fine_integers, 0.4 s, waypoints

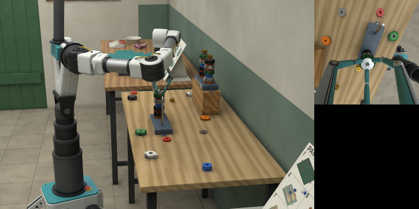R 467 -204 175, 0 0 -100, -88 47 0, 34, tips 0 -22 198, 22 13 199, -20 13 199. Base. Camera -484 -2219 917, 40 85 -34, 91 -42 0
46694,-20364,17502,16165,-26902,-59,3398,0,-2163,19813,2161,1281,19910,-1977,1256,19875,0,0,0

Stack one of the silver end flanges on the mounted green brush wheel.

46701,-20403,18372,16172,-26901,-33,3839,0,-2459,19829,2384,1365,19925,-2097,1370,19882,19,-85,8
